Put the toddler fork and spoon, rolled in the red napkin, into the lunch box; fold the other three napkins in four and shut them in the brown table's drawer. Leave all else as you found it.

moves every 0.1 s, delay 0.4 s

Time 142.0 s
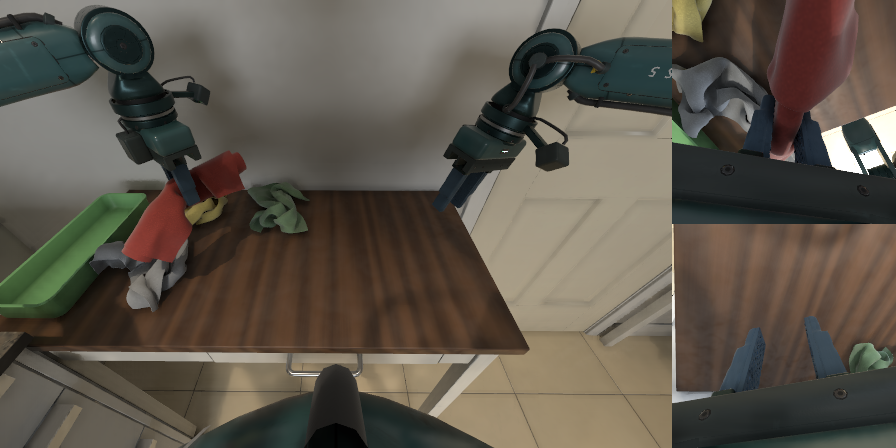C542 R547569340474596500417477450039e612515285 L439567340500600500577500436018e387521286 E500542

B503509500
B503509499
B502509499
B502507500
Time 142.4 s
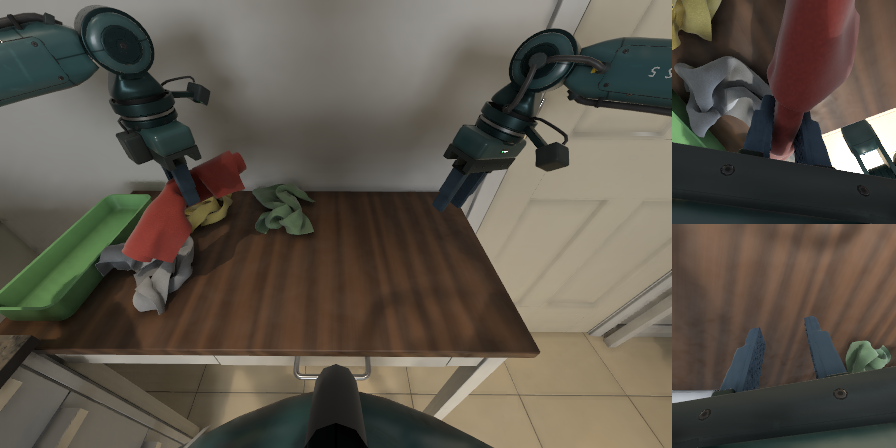C542 R547569340474596500417477450039e612515284 L439567340500600500577500436018e387521286 E500542

B502506500
B501504500
B501503500
hold
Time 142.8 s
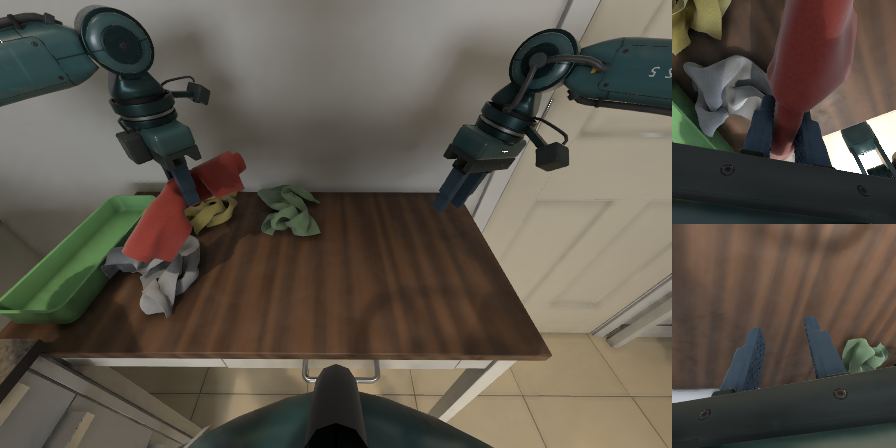C542 R547569340474596500417477450039e612515285 L439567340500600500577500436018e387521286 E500542

hold
hold
hold
hold
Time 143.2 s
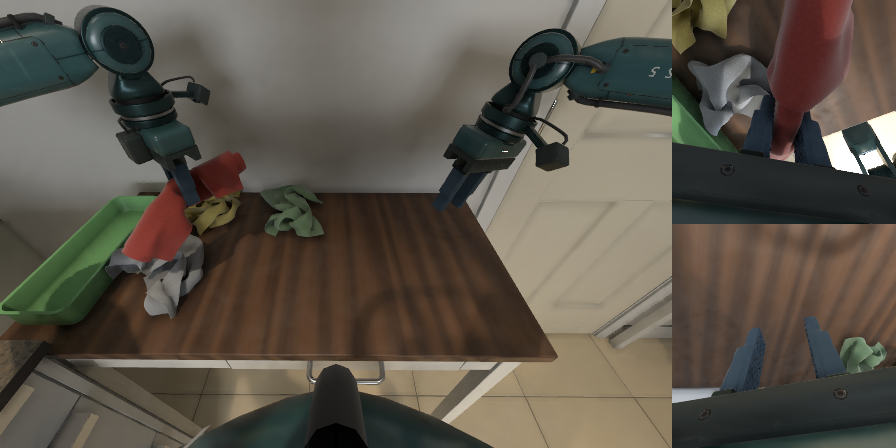C542 R547569340474596500417477450039e612515285 L439567340500600500577500436018e387521286 E500542

hold
L490500501500494500500
L479501503500488500500
L469502505500486500500
L462503506500487500500
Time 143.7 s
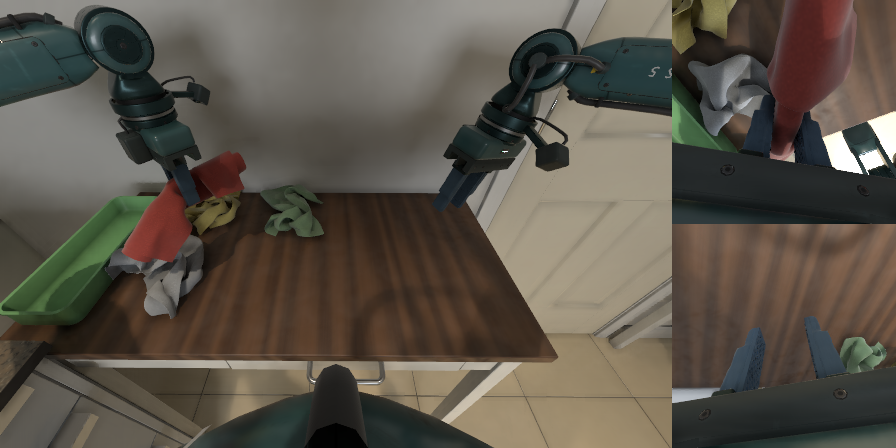C542 R547569340474596500417477450039e611515285 L439567340500600500577500436018e387521286 E500542

L456503506500487500500
L452503506500486500500
L451503507500486500500e490502486
L451504507500486500500
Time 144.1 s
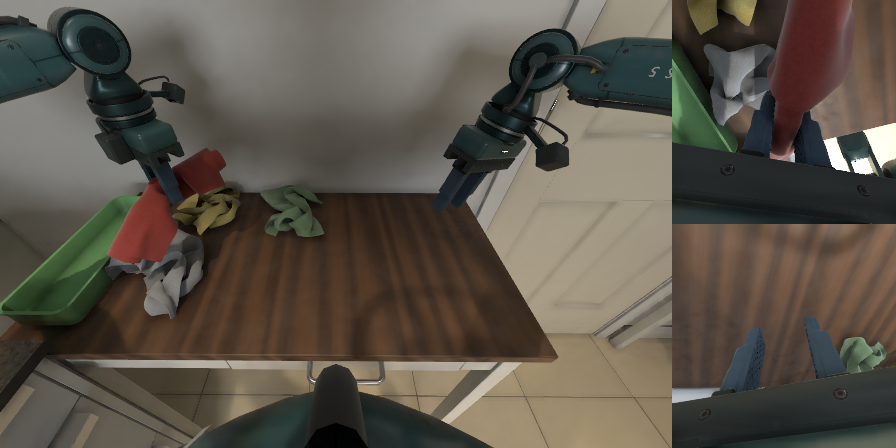C542 R547569340474596500417477450039e611515285 L429567342500600500586500449018e384523283 E500542

L454504507500486501500
L459505506500487501500
L464508505500489500500
L467512504501492500500
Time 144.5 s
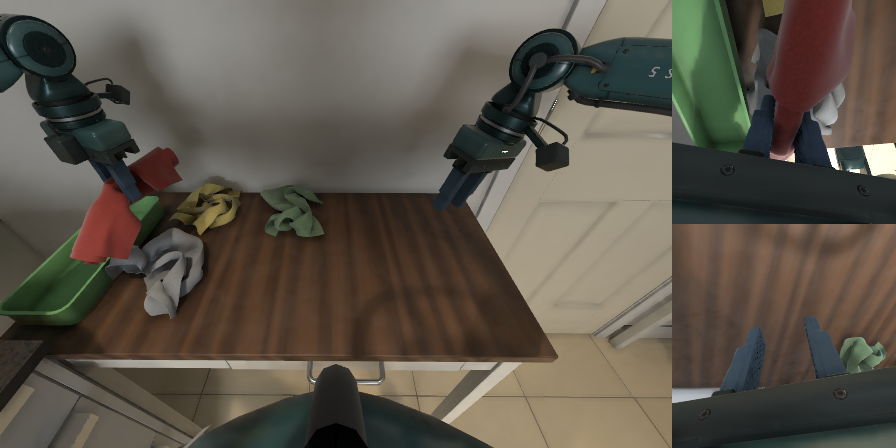C542 R547569340474596500417477450039e612515285 L408569345501600500595499468018e379525277 E500542

L469516503501493501500
L472518503500492501500
L477516503500492500500
L482512503500493500500
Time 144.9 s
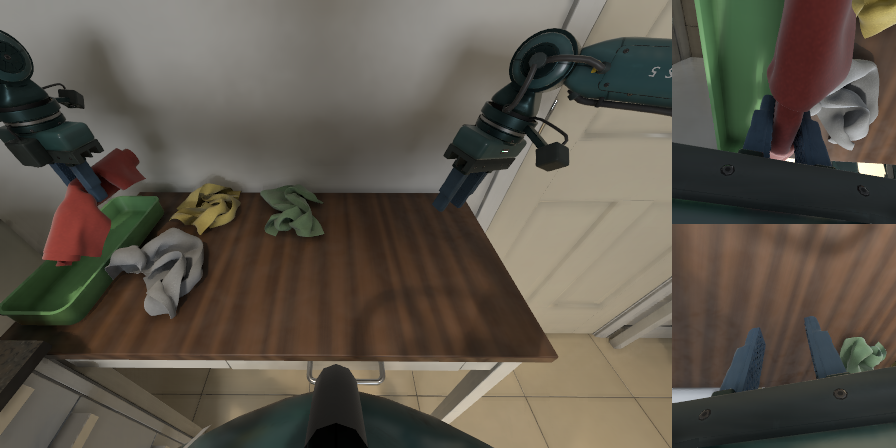C542 R547569340474596500417477450039e611515285 L390572348501600500599499486018e377527275 E500542

L490506501
Le500497499
hold
hold
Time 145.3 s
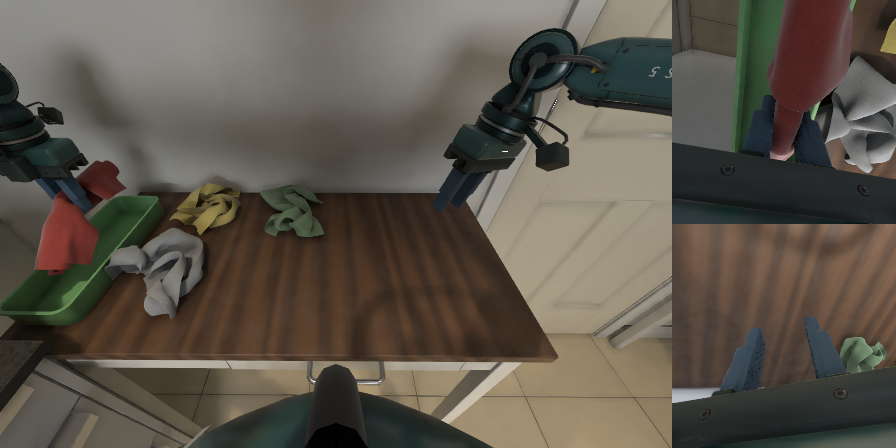C542 R547569340474596500417477450039e612515285 L379579349500600500600500498018e376530274 E500542

hold
hold
hold
hold
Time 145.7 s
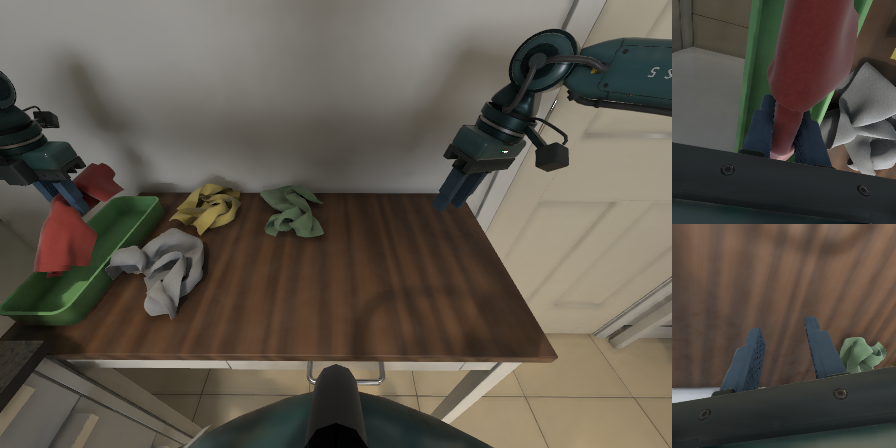C542 R547569340474596500417477450039e611515285 L377580349500600500600500500018e376530274 E500542

hold
hold
hold
hold
L499503498
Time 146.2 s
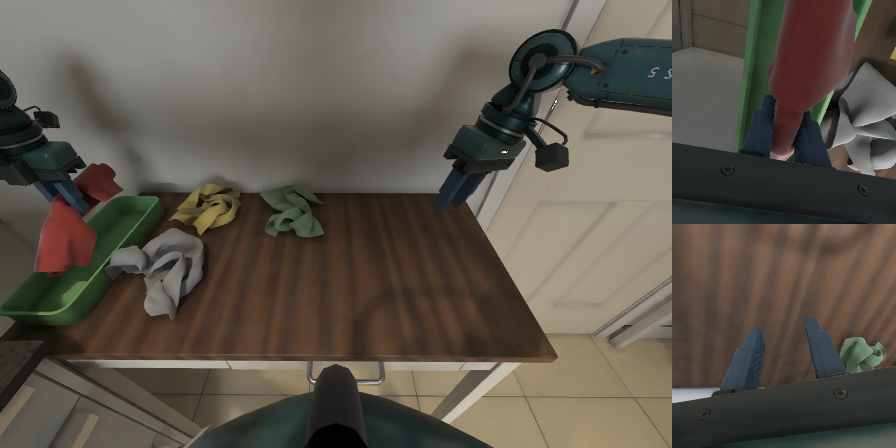C542 R547569340474596500417477450039e611515285 L377580349500600500600500500018e376530274 E500542

L498505496
L498507494
L497509492
L496511491
L496511491
L496511491
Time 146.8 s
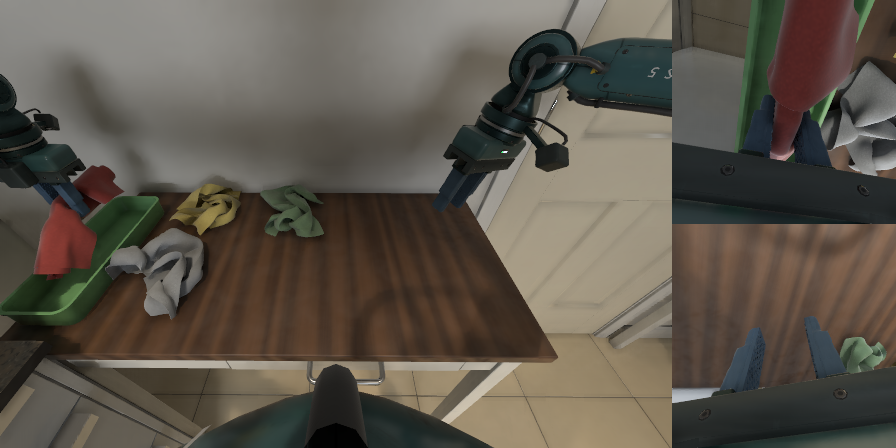C542 R547569340474596500417477450039e611515285 L377581348500600500600500500018e375531273 E500542

L497512492
L497512493
L499510495
L500509498
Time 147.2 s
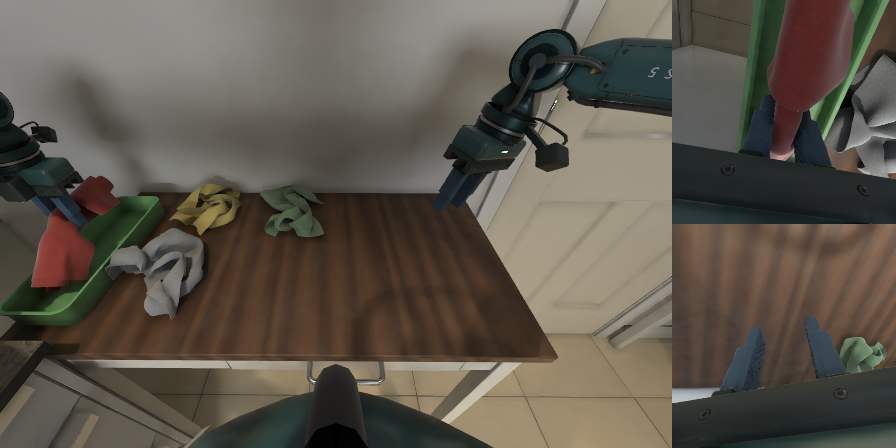C542 R547569340474596500417477450039e611515285 L375586344500600500600500500018e373532269 E500542

L502509502
L503508504
L504508504
L505508504
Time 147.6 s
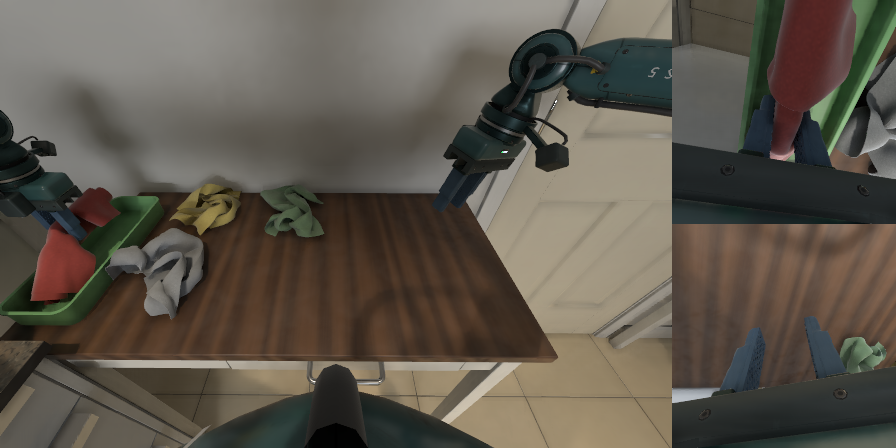C542 R547569340474596500417477450039e612515285 L374591341500600500600500500018e371534266 E500542

L505508505
L505509506
L506509507
L507510507
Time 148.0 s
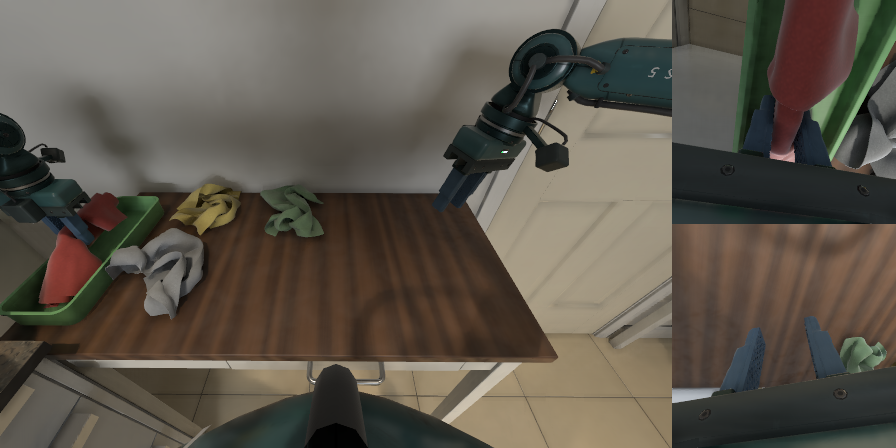C542 R547569340474596500417477450039e611515285 L375595343500600500600500500018e372535268 E500542

L507510507
L506508506
L505506505
L503503503
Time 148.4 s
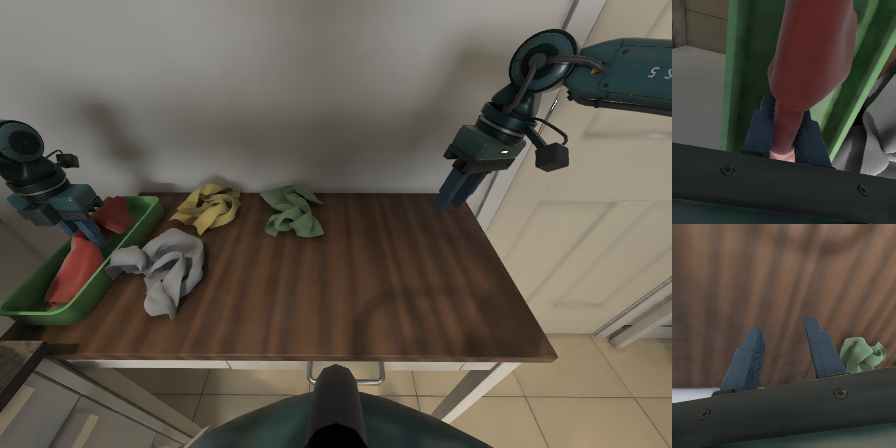C542 R547569340474596500417477450039e611515285 L378599345500600500600500500018e373536270 E500542

hold
hold
hold
L500501500
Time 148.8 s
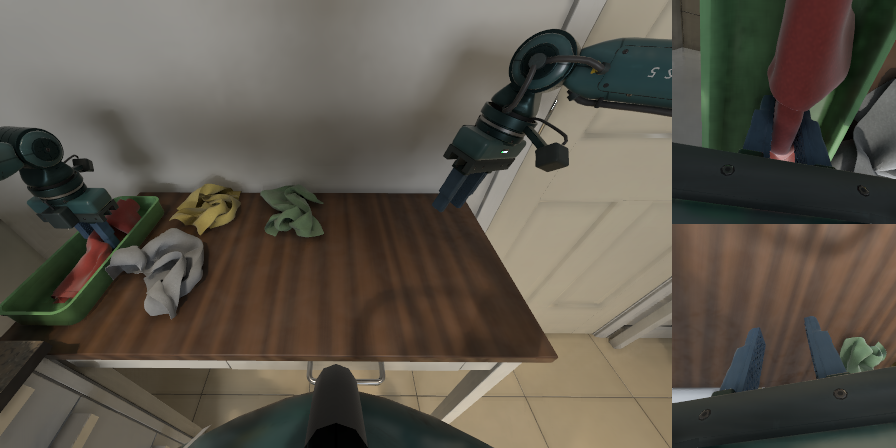C542 R547569340474596500417477450039e611515285 L380602348500600500600500500018e375537273 E500542

L500503501
L501505502
L501505503
L501505502
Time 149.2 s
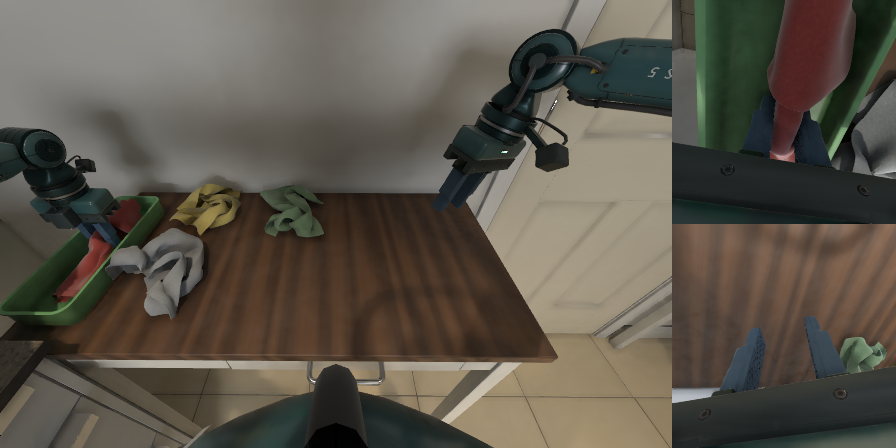C542 R547569340474596500417477450039e611515285 L381603348500600500600500500018e375537274 E500542

L501505501e501498501
L500504500
L500503500
L500504500
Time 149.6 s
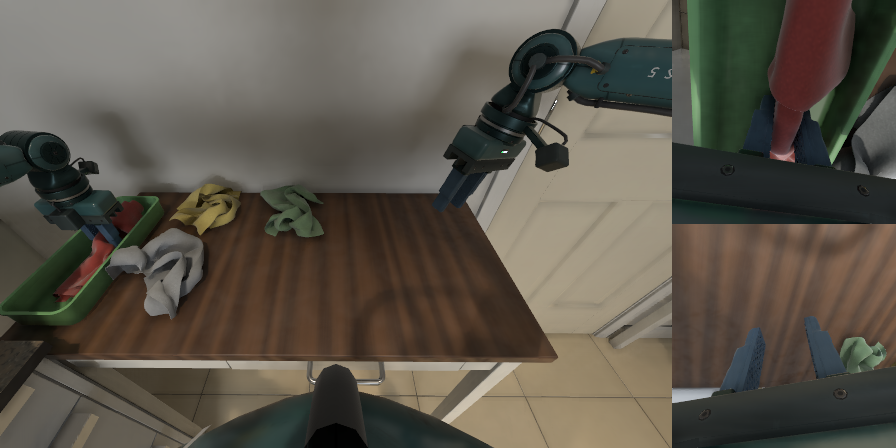C542 R547569340474596500417477450039e611515285 L381604349500600500600500500018e375538274 E500542

L500500500
hold
hold
hold
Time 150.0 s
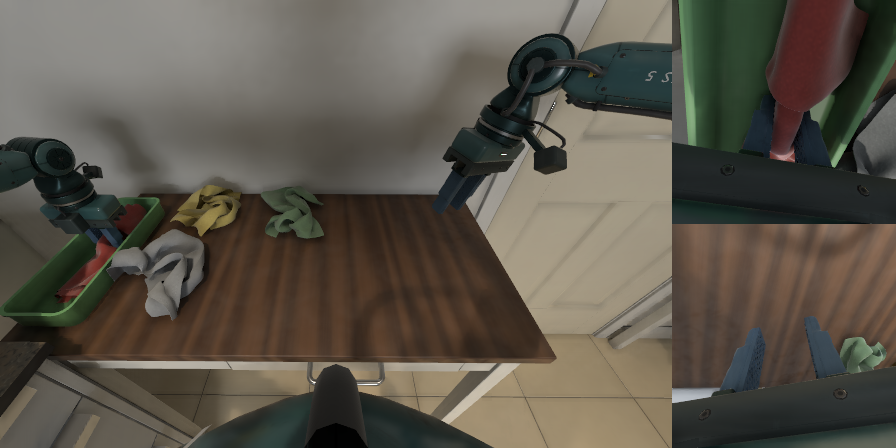C542 R547570340474596500417477450039e611515285 L381607349500600500600500500018e376538275 E500542

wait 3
L500500500500500500510
L500500500500500500507
hold
hold
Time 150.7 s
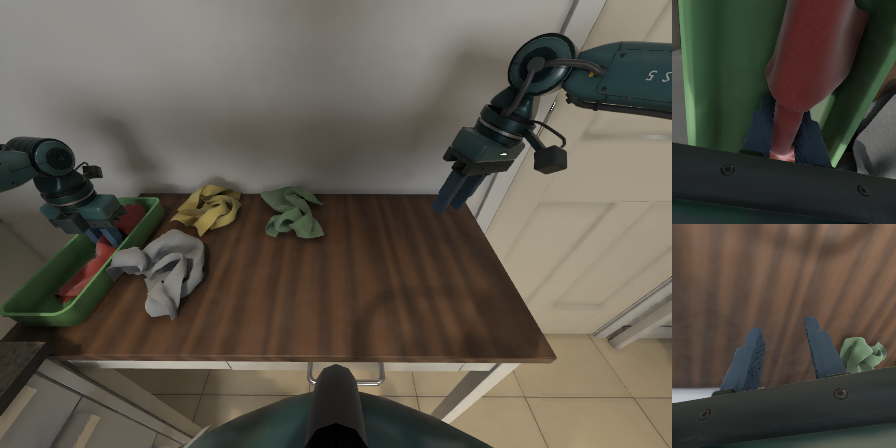C542 R547570340474596500417477450039e612515285 L381607349500600500600500500018e376538275 E500542

L500500500500499500506
hold
L499500500
hold
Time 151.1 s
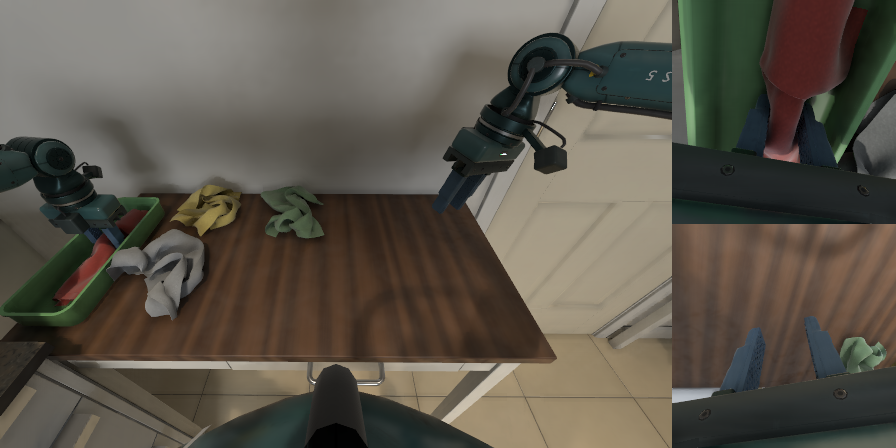C542 R547570340474596500417477450039e612515285 L381607349500600500600500500025e376538275 E500542

hold
hold
hold
hold
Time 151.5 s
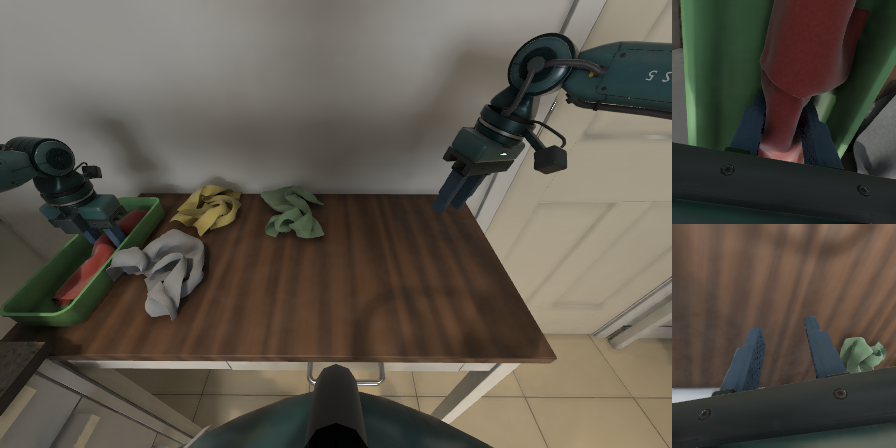C542 R547570340474596500417477450039e612515285 L381607349500600500600500501031e376538275 E500542

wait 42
L500499500500500500505
hold
L500499500500500500507
hold
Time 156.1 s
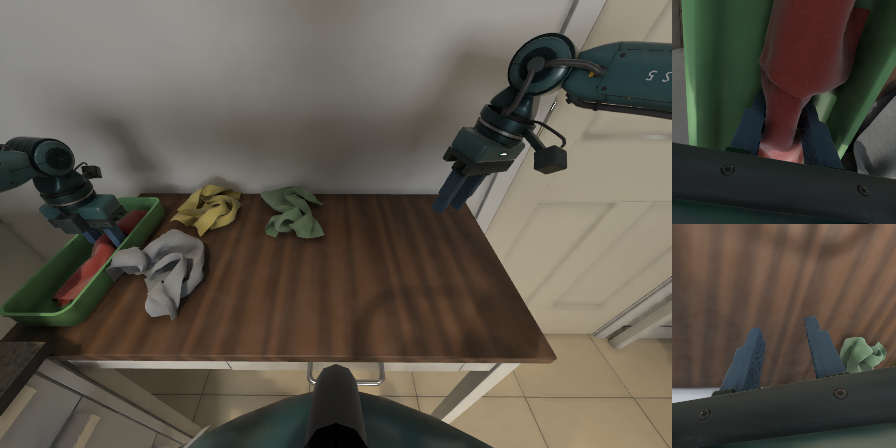C542 R547570340474596500417477450039e612515285 L381607349500600500600500501031e376538275 E500542

L499499500
L499495500
L500490500500500500503
L501485500
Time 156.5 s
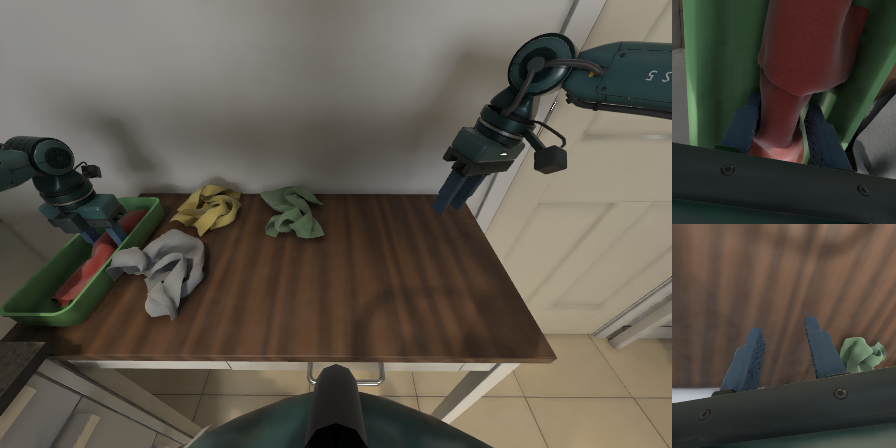C542 R547570340474596500417477450039e612515285 L381606349500600500600500501042e376538275 E500542

L500481500
L500478500
L500477500
L504475501
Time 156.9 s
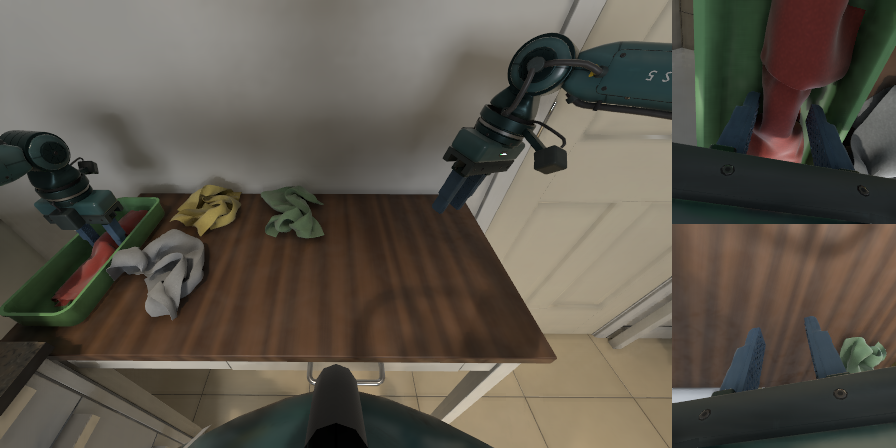C542 R547570340474596500417477450039e612515285 L381603349500600500600500500045e376538275 E500542

L508471502500500500497
L513468503
L516468503e504488504
L515471503e505487505
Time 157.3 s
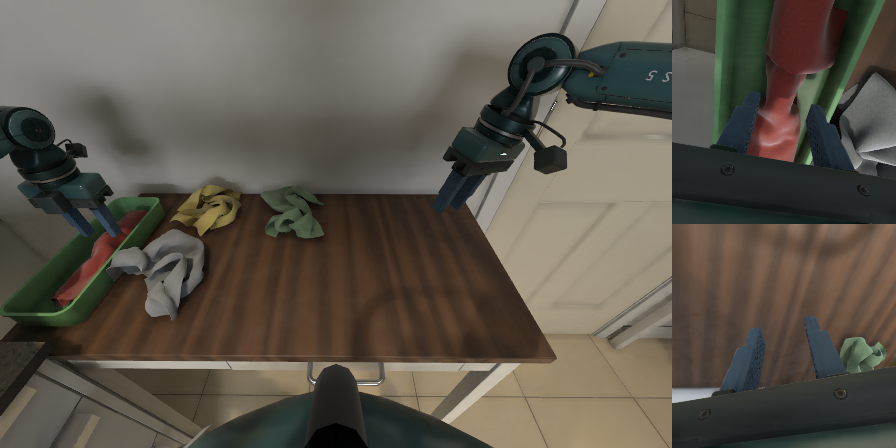C542 R547570340474596500417477450039e612515285 L381594349500600500600500501045e375535274 E500542

L511477503e505490505
L507487502
L503495501500500499497
hold
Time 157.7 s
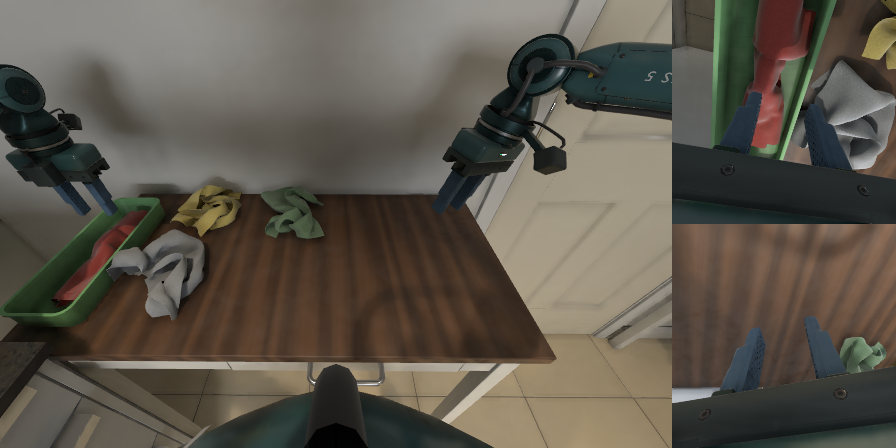C542 R547570340474596500417477450039e612515285 L387580350500600500600500500042e376531275 E500542

hold
hold
hold
R497501501501493499500 L502500499500504501500
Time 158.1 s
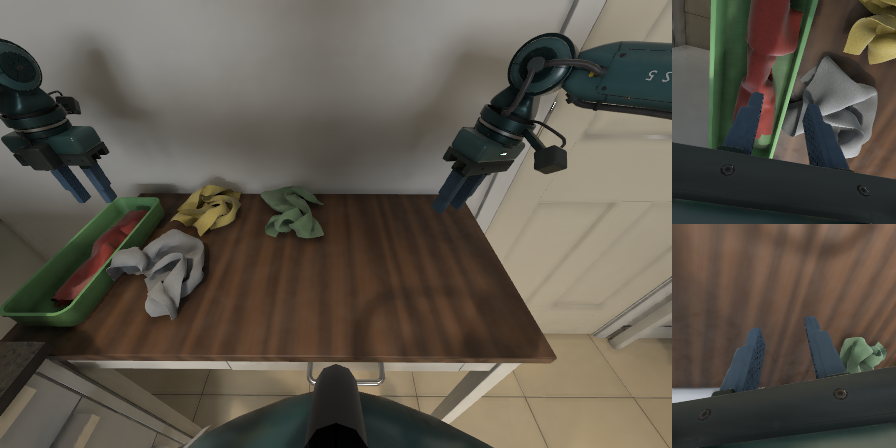C542 R547570340474596500417477450039e612515285 L389575351500600500600500500039e378528277 E500542

R494503502502486497500 L505500499500507501500
R491504503502484496500 L507499499500507500500
R489504504502484497497 L509499498500507500497
R487504505502483497500 L511499498500508500500
R485505506502483497500 L511499498500508500500
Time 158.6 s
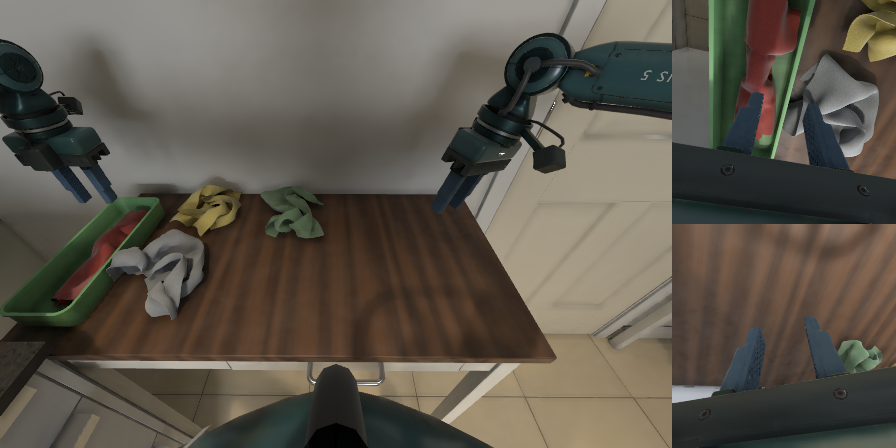C542 R546570341475597499420479444039e611515285 L390575351500600500600500496039e378528277 E500542

R483506506502484497500 L512499498500508500500
R483506507503484497500 L513498497500508500500
R482506507503484496500 L515498497500508500500
R481506507503484496497 L515498498500507500500
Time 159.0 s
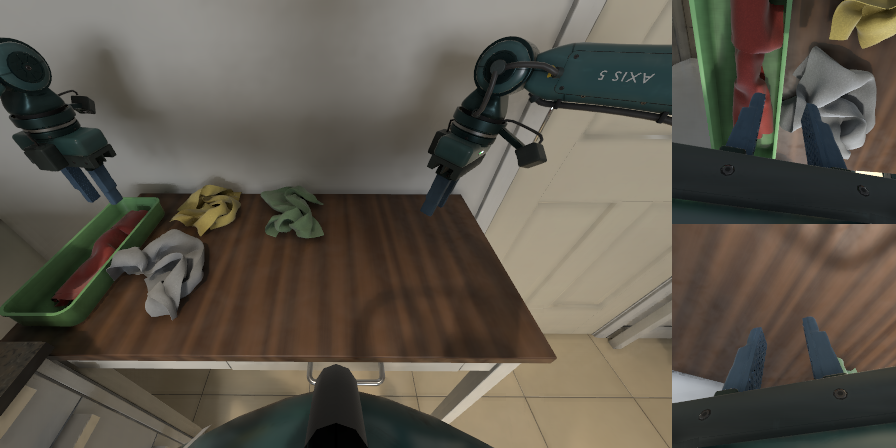C542 R541572343481598496436484425036e605515291 L394574350500600500599500485036e378528277 E500542

R480506508502483497500 L515499498500507500497
R480507508502483497500e476499513 L516499497500508500500
R480508508503484497500 L516499497500508500500
R480507508503484497500 L515499497500508500500
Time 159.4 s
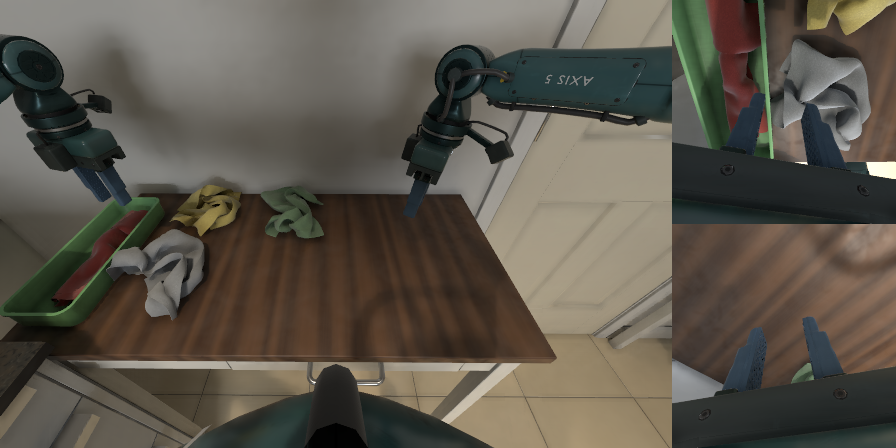C542 R533574346487599496455491411035e597515297 L400574349499600500596501473036e378528277 E500542

R480507508502484497500 L515499497500507500500
R480507508502484497497 L515499497500507500497
R481507508503484497500 L514499496500508499500
R482507508502484497500 L513499496499508499500
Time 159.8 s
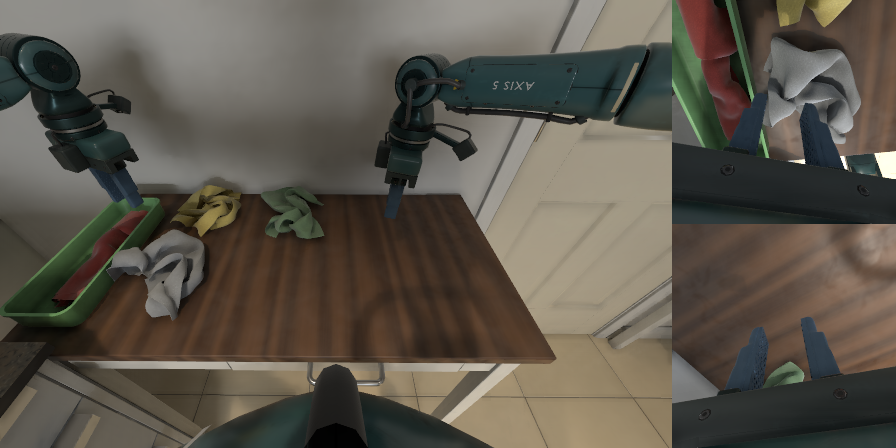C542 R524578349493600497479496402033e587516303 L407574347499600500593501462033e379528278 E500542

R483508507502484498500 L513500496499508500500e502495501
R483509507501484499500 L513501496500509500500
R482510507500484500500 L513500496500510500500
R481511507500484501500 L514501495500510500500
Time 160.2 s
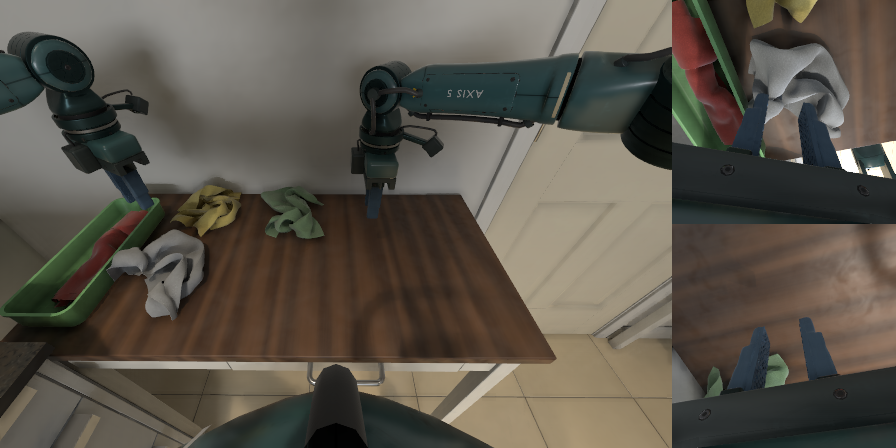C542 R516581353499600499503499400030e577518307 L413573346500600500588500452030e379528279 E500542

R481512507500484501500 L514502494500510500500
R481512507500483500500 L514503494500510500500
R480512507501483500500 L513503494500509500500
R481512507501484500500 L513503494500509500500
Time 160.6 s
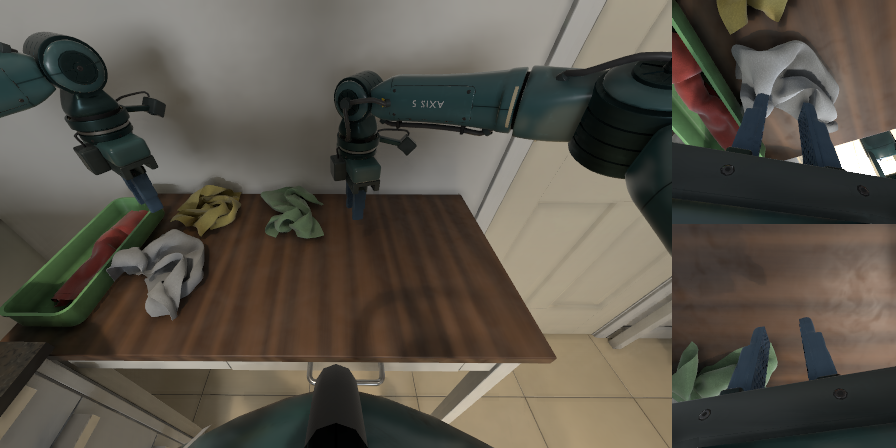C542 R508585356500600500528500404030e568521310 L419573344500600500580500440030e380526280 E500542

R483511507500484500500 L513502494500510500500
R484510507500484500497 L512502495500510500500
R485510506500484500500 L510501496500510500500
R486508505500484501500 L509501496500510500500
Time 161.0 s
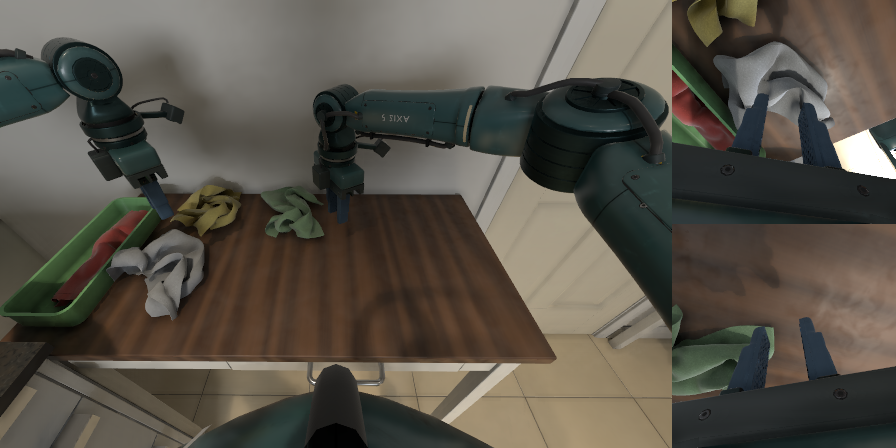C542 R499590359500600500551500414030e558526312 L425574341500600500570501429030e381527280 E500542

R489507504500484501500 L508501496500510500500
R492505503501485500500 L506501497500509500500
R496503502501491500500 L503501499499505500500
hold
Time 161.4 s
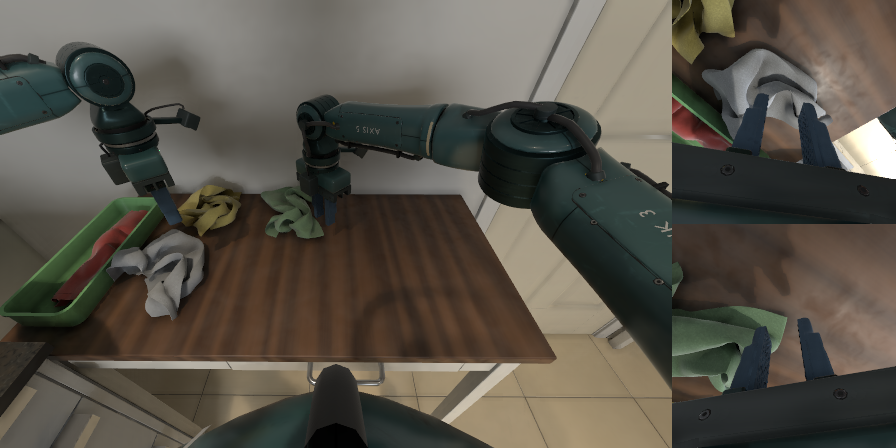C542 R492595362500600499571499429027e549531312 L430575339500600501559501419030e381527281 E500542

R500500500500500500500 L500500500500500500500
hold
R500500500
R501503501500504500500
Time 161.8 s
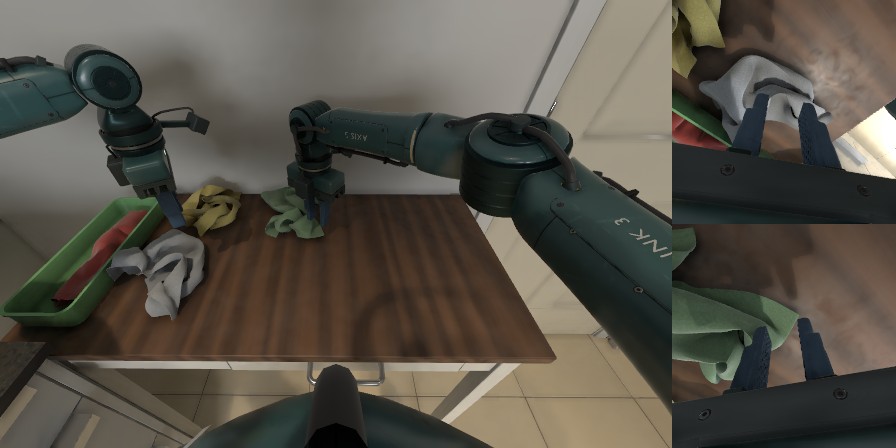C542 R490596363500600500582500443027e544534312 L432575338500600500550500413030e382527282 E500542

R501506500500508500500
R501508500500510500500
R502510501500510500497
R502511501500510500500
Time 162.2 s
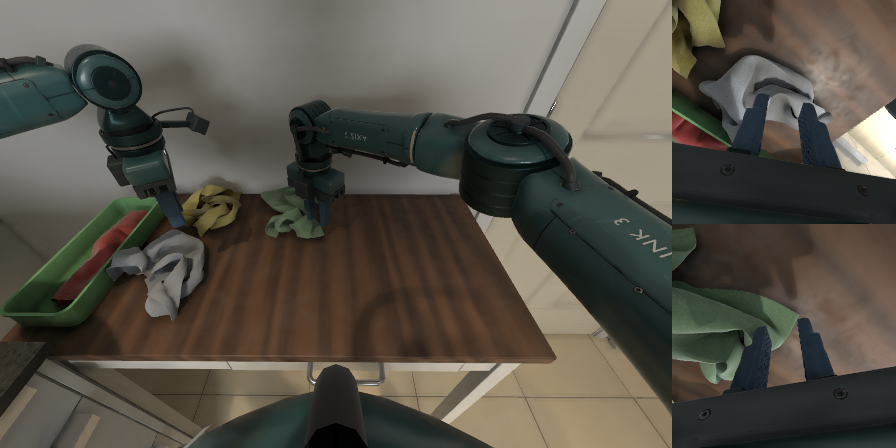C542 R490597363500600500582500442027e544534312 L432575338500600500550500413030e382527282 E500542

R501510500500509500500
R500509500500506500500
R500508500
R500507500
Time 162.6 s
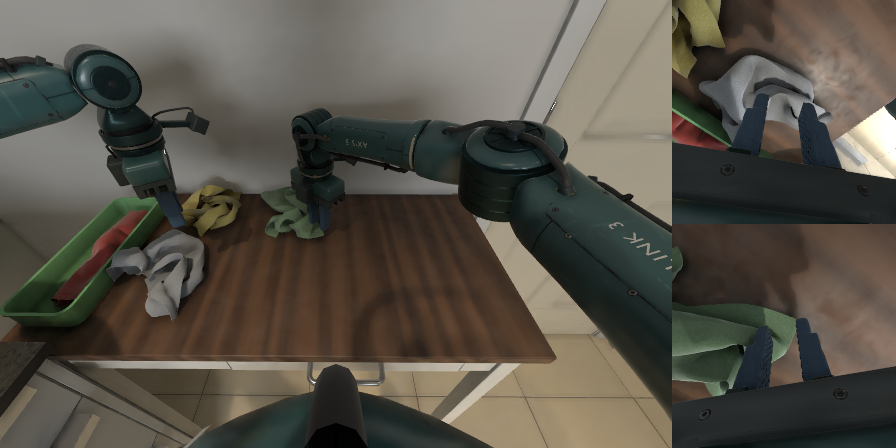C542 R490600363500600500572500431024e544536312 L432575338500600500550500413030e382527282 E500542

R500506500
R500504500
hold
hold
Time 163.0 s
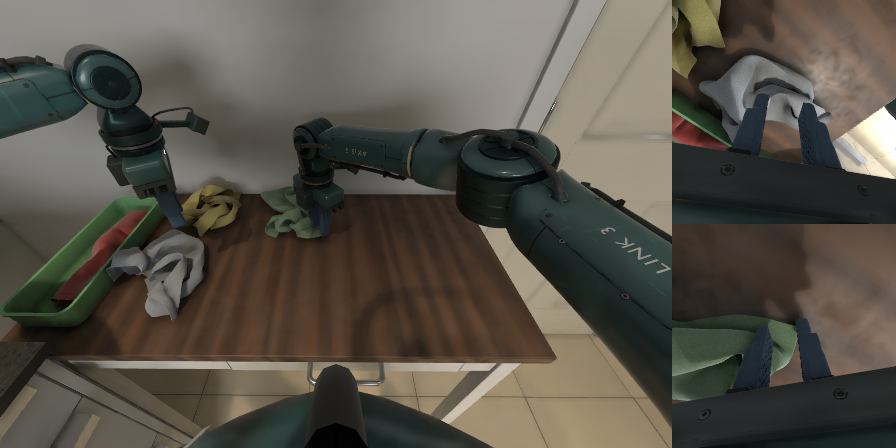C542 R490604363500600500567500426024e544538312 L432575338500600500550500413030e382527282 E500542

hold
R500501500
R500502500
R500503500
R500503500
hold
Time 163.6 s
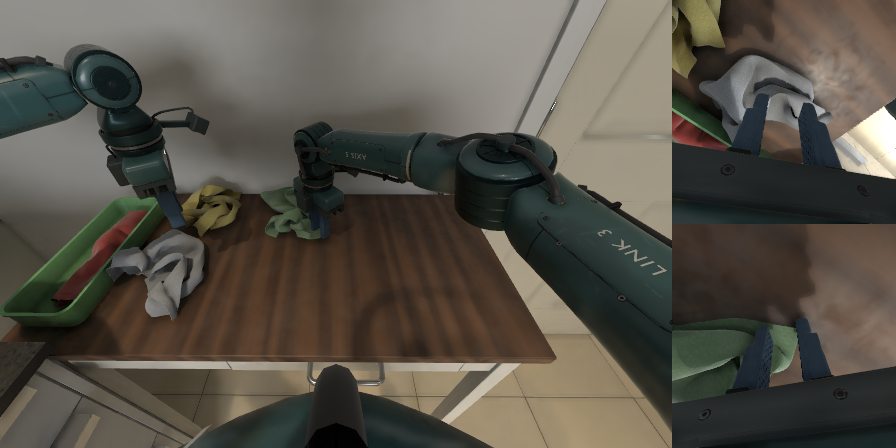C542 R490606363500600500567500426024e544539312 L432575338500600500550500413030e382527282 E500542

R500503500500500500497
hold
hold
hold
R501504500499500499497
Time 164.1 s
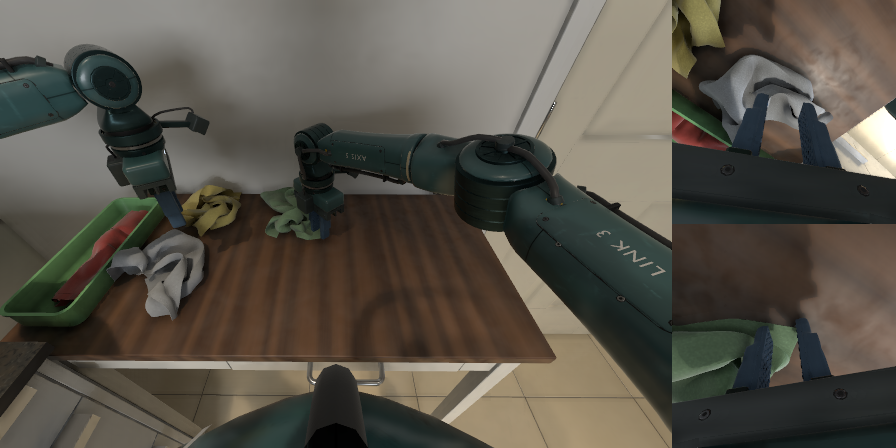C542 R490606363500600500567500426024e544539312 L432575338500600500550500413030e382527282 E500542

R500504500
R500503500500500499497
hold
R500504500499500499497
